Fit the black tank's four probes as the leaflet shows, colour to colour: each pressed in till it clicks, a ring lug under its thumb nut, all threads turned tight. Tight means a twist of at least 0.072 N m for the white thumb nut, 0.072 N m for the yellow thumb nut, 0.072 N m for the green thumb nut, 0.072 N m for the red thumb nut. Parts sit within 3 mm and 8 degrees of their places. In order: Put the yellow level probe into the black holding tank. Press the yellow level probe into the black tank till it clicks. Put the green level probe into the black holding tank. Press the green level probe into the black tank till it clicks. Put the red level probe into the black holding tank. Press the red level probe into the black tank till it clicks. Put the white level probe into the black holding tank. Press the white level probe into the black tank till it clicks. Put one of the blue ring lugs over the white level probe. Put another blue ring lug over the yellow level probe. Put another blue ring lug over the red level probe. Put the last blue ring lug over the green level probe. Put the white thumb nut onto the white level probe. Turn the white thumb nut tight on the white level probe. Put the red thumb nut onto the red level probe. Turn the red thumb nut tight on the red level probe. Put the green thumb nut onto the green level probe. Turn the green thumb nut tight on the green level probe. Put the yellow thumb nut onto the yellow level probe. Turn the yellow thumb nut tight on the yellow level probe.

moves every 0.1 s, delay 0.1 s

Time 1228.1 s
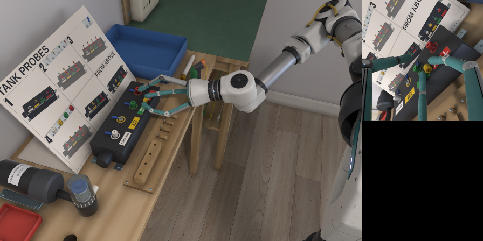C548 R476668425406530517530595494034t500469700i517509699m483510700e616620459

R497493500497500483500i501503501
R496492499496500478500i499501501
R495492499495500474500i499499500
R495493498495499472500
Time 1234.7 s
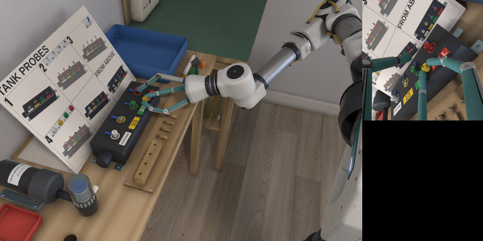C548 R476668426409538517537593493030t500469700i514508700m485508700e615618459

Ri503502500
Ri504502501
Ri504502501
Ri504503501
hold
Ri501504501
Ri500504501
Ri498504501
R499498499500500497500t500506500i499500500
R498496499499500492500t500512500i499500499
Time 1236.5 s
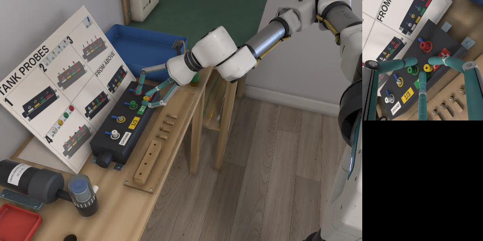C548 R475667426438577512576563486027t500481699i517511700m482510700e597603462

R496497498494500468500
R496498498494500469500i499500500m501499500
R496499498495500469500
R495499498495500471500
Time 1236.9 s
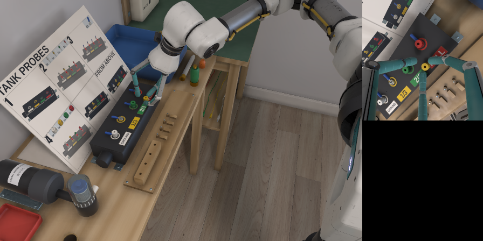C548 R475668426468595506593533483025t500481699i517510699m484510700e579595460

R496500497496500474500
R497500498496500479500
R499500498497500486500
hold
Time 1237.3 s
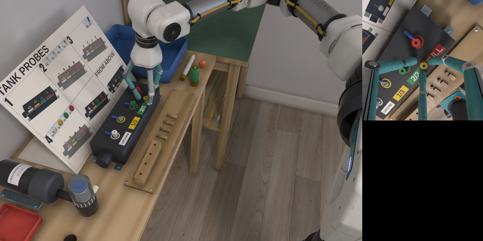C548 R476669426496600501598505482025t500481699i516510700m484509700e565592455

R500499499500500497500
hold
hold
hold
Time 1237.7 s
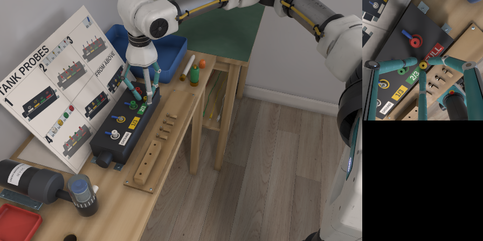C548 R476669426500600500598500482025t500481699i516510700m484509700e563591454

R501499500t500503500i498498500m503498500
R501499501t500505500i496497500m505497500
R501496501t500505500i496497500m505497500
R501493500t500505500i496498500m505497500e501495500
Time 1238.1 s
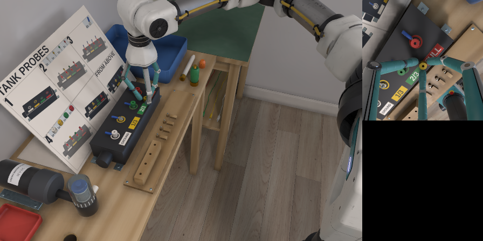C548 R476669426500600500598500482016t500486699i513507700m488507700e564592454

R501489499t500505500i496498500m505497500
R501486499t500505500i495498500m505497500
R501482499t500503499i496498499m504497498
R500481499t500507497i490494496m511494495
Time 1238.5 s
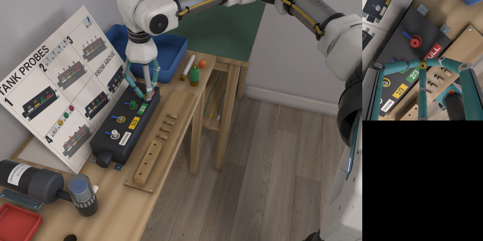C548 R476665426500600500598500482011t500488700i511507700m490506701e564589454

R500484499t500512494i484490492m517490491
Rt500514495i483489492m518489492
hold
Rm516489493
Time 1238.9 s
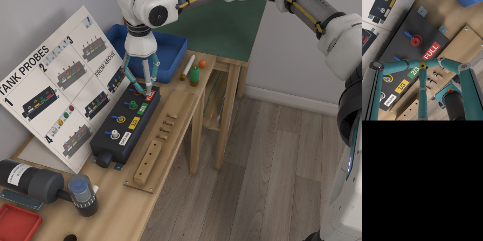C548 R476662427500600500598500482009t500489699i509506699m492505699e564588454

Rt500513495
hold
R497499494500497500500
R490499486500490500500
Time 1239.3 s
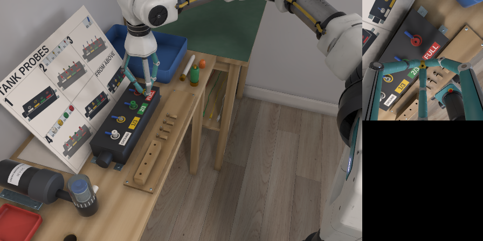C548 R476662426500600500598500483009t500489699i509506699m492505699e564588454

R481499475500482500500
R473499465500474500500e466500483
R468499459501470500500e462499479
R467499458501469500500e460499476
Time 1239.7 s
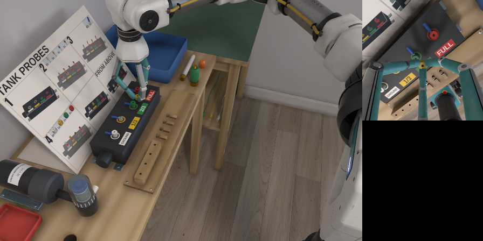C548 R468662417500600500600500507009t500489699i509506699m492505699e554587449

R472502462500473500500
R479508471500481500500
R488510481500489501500
R494508490i485489493m515488493
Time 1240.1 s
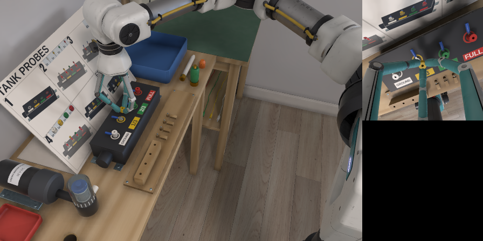C548 R460664407501600500595499532009t500489699i509506699m492505699e545588443

R498503495
hold
hold
hold
R501501499
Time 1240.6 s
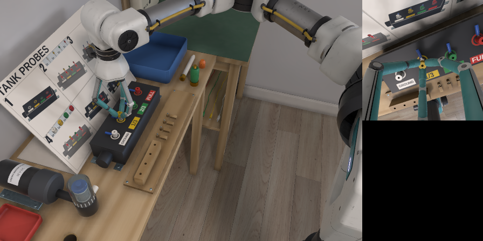C548 R459665406500600500594500533009t500488699i510505699m492505699e544589443

R501503499
R501505499
R501504499500502500500
R500503498500511500500
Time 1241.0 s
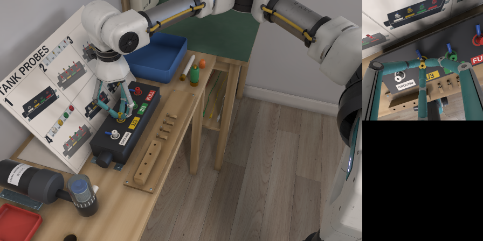C548 R460666406500600500595500533009t500488699i510505699m492505699e544590443

R500501498500524500500
R500500498500543500500e499498499
R500500498500558500500
R500500498500569500500e498494498
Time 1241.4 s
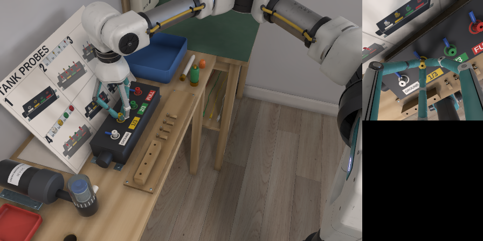C548 R459667406500600500600500494009t500488699i510505699m492505699e544589443

R499500499500573500500
R499500499500575500500
R499500499500575500500e500496499
R499500499500575500500t500513496i485489493m514487493
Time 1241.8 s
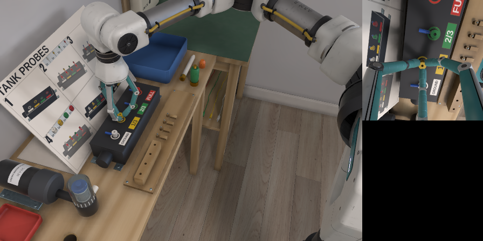C548 R459667406500600500564500423009t500488699i510505699m492505699e544588442

R500500500500575500500
R500500500500575500500e499497499
R500500500500575500500
R500500500500575500500e500494499
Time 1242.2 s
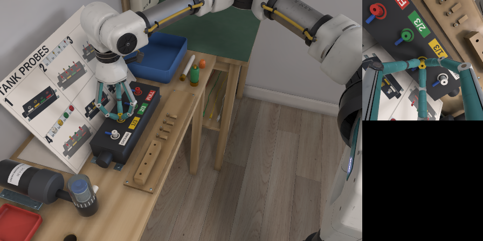C548 R459667406500600500485500401009t500488699i510505699m491505699e543586442

R500500500500575500500
R501500500500575500500
R501500500500575500500e500495499
R501500500500576500500
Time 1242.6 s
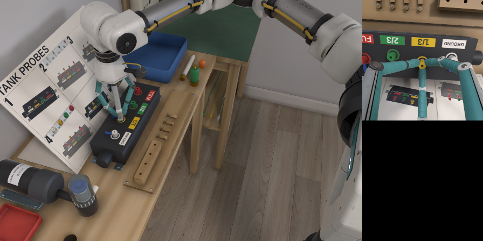C548 R459667406500600500416500445009t500488699i510505699m491504699e544585442

R502500500500576500500
R502500500500575500500e500494499
R502500500500575500500
R502500499500575500500
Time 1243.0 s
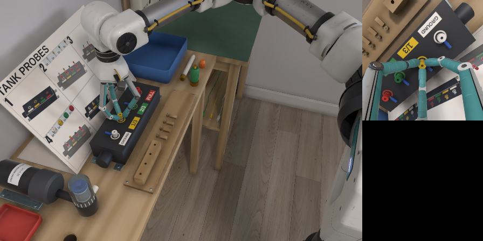C548 R459667407500600500404500527009t500488699i510505699m491504699e544582441

R502500499500575500500e501493499
R502500499500575500500
R502500498500575500500
R502500498500575500500e499491497
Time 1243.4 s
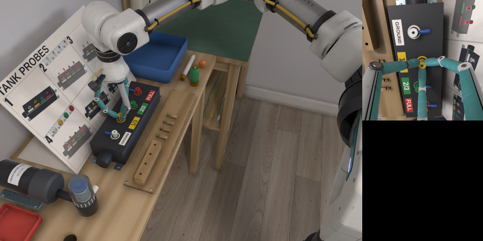C548 R459667407500600500456500590009t500488699i510504699m491504699e544580441

R502500498500575500500
R501500497500575500500
R501500497500571500500e499493497
R501500498500552500500
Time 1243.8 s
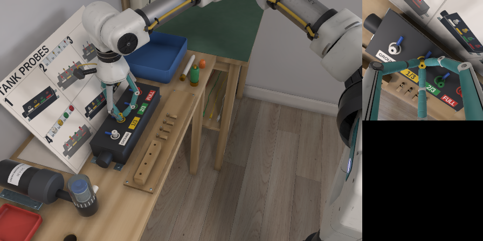C548 R460667407500600500537500593009t500488699i510504699m491504699e544577440

hold
R501500498500512500500
Rm513488493
hold
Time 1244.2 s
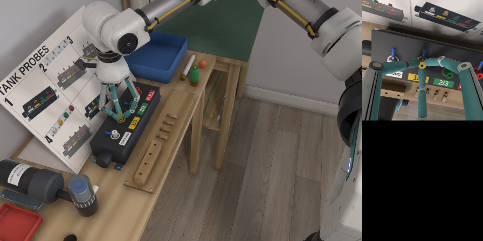C548 R460667406500600500560500580009t500488699i510504699m491504699e544576440

hold
hold
R500500498500474500500t500507498i492494497m507494498
R499500498500450500500t500499500i499500500m500501500e498508501
R499500498500430500500i501500500m499501500
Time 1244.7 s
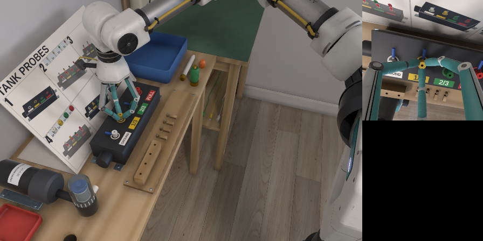C548 R460667406500600500550500587010t500488699i510505699m491504699e544577440

R499500498500423500500t500498500i502500500
R500499498500420500500t500498500i502500500m499501500e500511503
R500498499500420500500t500497500i502500500m499501500
R500498499500420500500t500499500
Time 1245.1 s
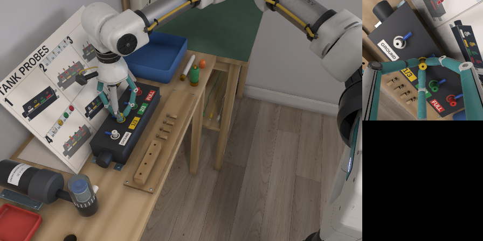C548 R459667406500600500468500595015t500485699i512506700m488505699e544580441

R500499499500420500500e500509502
R501499499500421500500
R501499499500421500500i500501500m498501500
R501498498500421500500m498502500e500509502
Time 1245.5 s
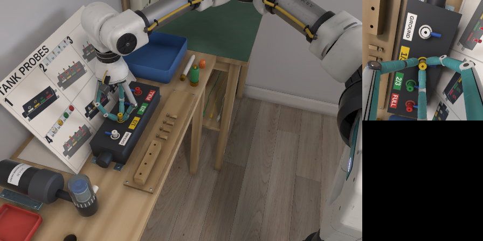C548 R459667406500600500406500535016t500484699i514506700m488506699e544583441

R500499499500421500500
R500499499500421500500t500499500i501501500e499508501
R500499498500421500500
R501499499500420500500e500506501
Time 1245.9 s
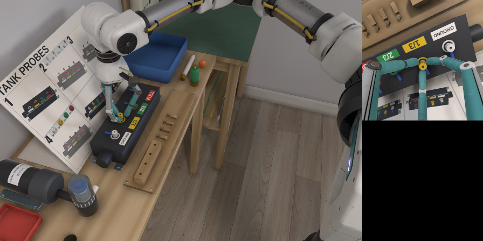C548 R459667406500600500414500449019t500484699i514507700m486508700e544585442

R501499499500420500500
R501499499500420500500e500505501
R500499498500421500500
R500499498500421501500
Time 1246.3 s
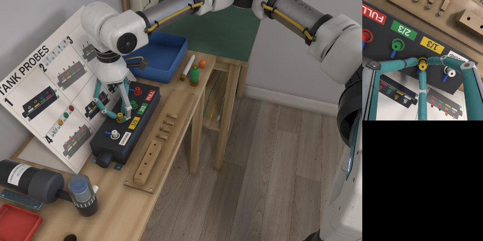C548 R459667406501600500486500401020t500484699i515508700m486508700e544587442

R500499498500421501500e500506501
R501498499500421501500
R501498499501421500500
R501499499501421500500e499505500
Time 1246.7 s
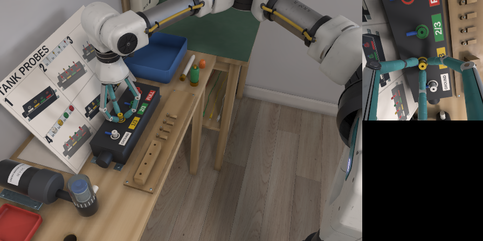C548 R459667406500600500568500426020t500484699i515508700m486508700e544589443

R500499499500421500500
R500499499500421500500e499505500
R501499499500425500500
R501499499500445500500
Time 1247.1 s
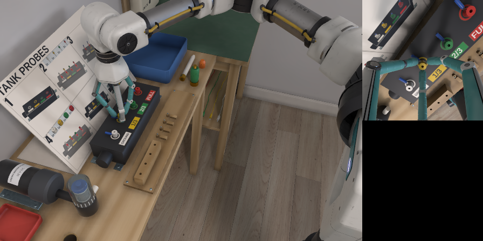C548 R459667406500600500600500506020t500484699i515508700m486508700e544590443

R501499499500469500500
hold
hold
hold
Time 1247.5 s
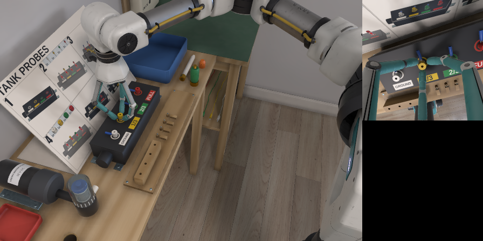C548 R459667406500600500591500542020t500484699i515508700m486508700e544591443

hold
Rt500504500i495498500m504498500
hold
Rt500504500i495498500m504498500
Rt500504500i495497500m505497500
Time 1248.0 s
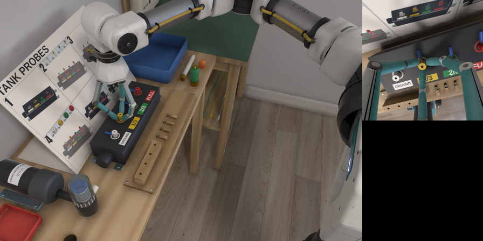C548 R459667406500600500591500542013t500487699i511506700m489506700e544591443

Rt500502500i497498499m503498499
Rt500506498i490494496m509494496
Rt500512495i484491492m516491492
Rt500513495i483490492m517490492
R500498498500513500500t500513495e501497500
R500498498500537500500
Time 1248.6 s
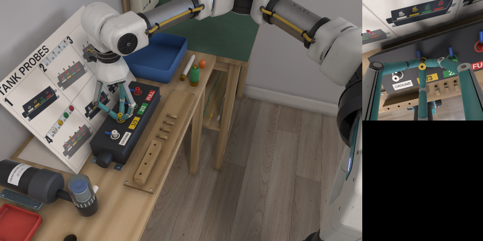C548 R459667406500600500592500540009t500489699i508506699m491506699e544591443

R500498498500559500500
R500498498500572500500i484489493m515489493e499497499
R500498498500577500500
R500498498501579500500e500494499
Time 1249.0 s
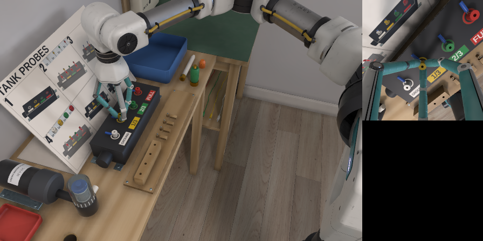C548 R459667406500600500595500470009t500489699i509506699m491506699e544590443

R500498499501579500500
R500498499501579500500e500494499
R500498499500579500500
R500498499500580500500e500494499
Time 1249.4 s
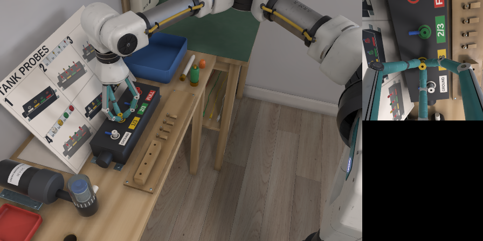C548 R459667406500600500537500407009t500489699i509505699m491506699e544588442

R500498499500580500500i483489492m515488493
R501498499500580500500
R501498499500579500500e500495499
R501498499500579500500
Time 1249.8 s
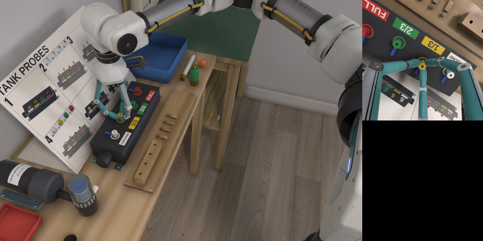C548 R459667406500600500451500413009t500489699i509505699m491506699e544586442

R501498499500579500500e499492498
R501498499500579500500m514487493
R501498499500579500500
R501497499500580500500e499493498
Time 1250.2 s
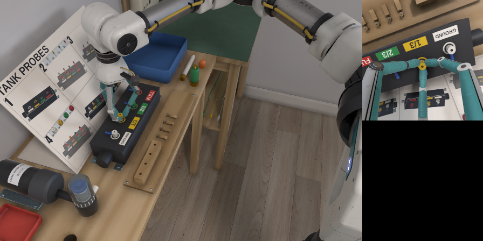C548 R459667406500600500401500483009t500489699i509505699m491506699e544584442

R501498499500580500500
R501498499500580500500
R501498498500579500500e498493497
R501497498500579500500
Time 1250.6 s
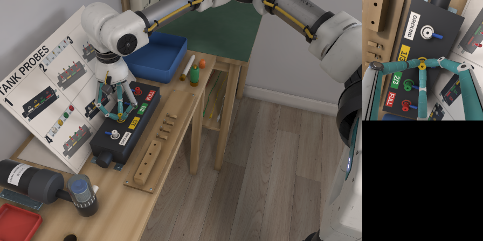C548 R459667406500600500425500566009t500489699i509505699m491506699e544582441

R501497498500579500500e499491497
R501497498500579500500
R501497498500579500500e500490497
R501497498500579500500
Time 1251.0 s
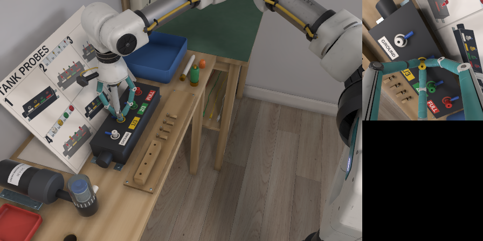C548 R459667407500600500504500600009t500489699i509505699m491505699e544579440

R501497498500566500500
R501497498500543500500
hold
hold
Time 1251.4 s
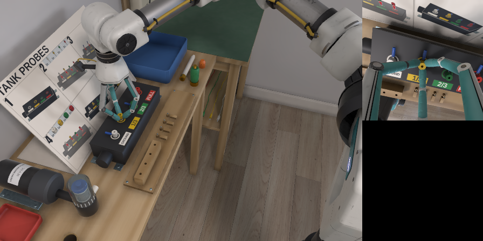C548 R459667407500600500558500581009t500488699i509505699m491505699e544577440

hold
hold
R500498498500475500500t500509497i488491495m511490495e500501500
R500498498500451500500t500503499i496497498m504497498
